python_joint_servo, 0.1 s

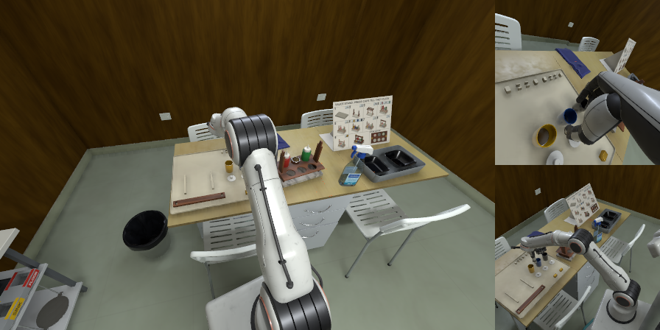R joints 5 43 79 -61 61 77, 760 -176 104, 0 0 -100, 31 -95 0, 44, tips 21 22 176, 21 111 178, 9 62 105, -14 57 94, -30 55 85. Torso joints 473. Base. Head -24 43. Camera 18 123 794, 66 -29 -69, -40 -91 0
arm.servo_j([0.086, 0.746, 1.373, -1.070, 1.062, 1.346])
arm.gripper.move(0.044)
arm.move_thumb(0.021, 0.022, 0.176)
arm.move_index(0.021, 0.111, 0.178)
arm.move_middle(0.009, 0.062, 0.105)
arm.move_ring(-0.014, 0.057, 0.094)
arm.move_little(-0.030, 0.055, 0.085)
torso.move(0.473)
base.move(0.000, 0.000, 0.000)
head.move(-0.417, 0.759)

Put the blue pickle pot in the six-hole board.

arm.servo_j([0.086, 0.753, 1.375, -1.073, 1.056, 1.357])
arm.gripper.move(0.039)
arm.move_thumb(0.021, 0.028, 0.176)
arm.move_index(0.021, 0.107, 0.178)
arm.move_ring(-0.014, 0.057, 0.093)
arm.move_little(-0.029, 0.055, 0.084)
head.move(-0.418, 0.759)
